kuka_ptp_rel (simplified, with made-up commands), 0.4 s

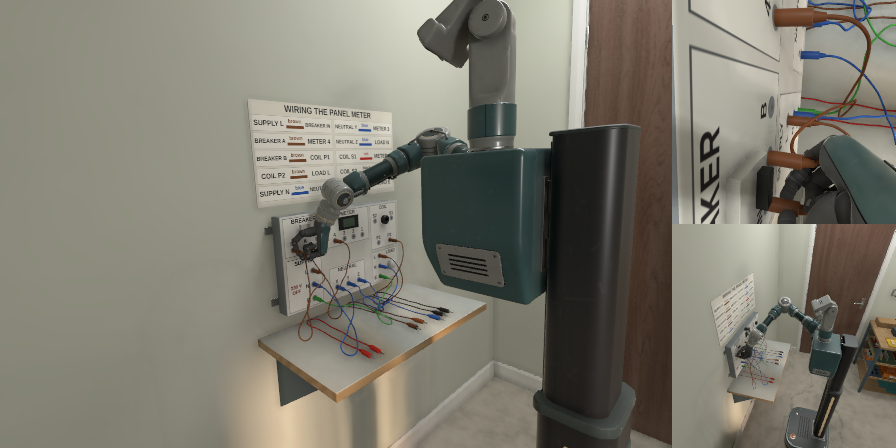R joints 111 25 -118 103 -101 47 28, 602 52 248, 62 67 -41, -7 -47 -88, 0, tips 13 36 106, 18 57 110, 6 46 62, -10 43 56, -22 42 51. Torso joints 720. Base. Camera -235 580 474, 76 -63 -15, -64 -76 -6

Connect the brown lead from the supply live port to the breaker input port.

PTP_REL {A1 -0.46, A2 -0.22, A3 0.14, A4 -1.25, A5 0.65, A6 -0.13, A7 -1.22}
GRIP(0.0)
